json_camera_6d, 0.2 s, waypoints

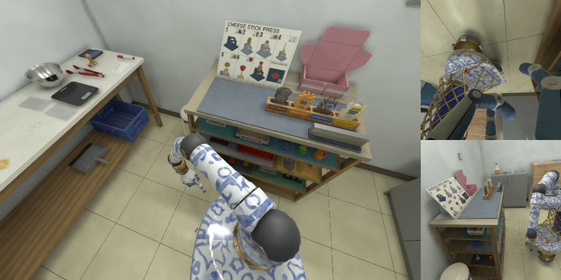R -87 286 987, 39 75 53, 85 -52 10, 90, tips 0 28 100, 55 32 146, -59 34 146. Base. Camera 1437, 0 -58 -82
{"arm": {"position": [-0.087, 0.286, 0.987], "rotation": [-0.354, -0.408, 0.842, 0.848, -0.519, 0.105], "gripper": 0.090, "thumb": [0.000, 0.028, 0.100], "index": [0.055, 0.032, 0.146], "middle": [-0.059, 0.034, 0.146]}, "base": [0.000, 0.000, 0.000]}

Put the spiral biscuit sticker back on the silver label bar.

{"arm": {"position": [-0.071, 0.332, 1.028], "rotation": [-0.263, -0.405, 0.875, 0.863, -0.504, 0.026], "gripper": 0.090, "thumb": [0.000, 0.027, 0.097], "index": [0.054, 0.031, 0.146], "middle": [-0.058, 0.034, 0.146]}, "base": [0.000, 0.000, 0.000]}
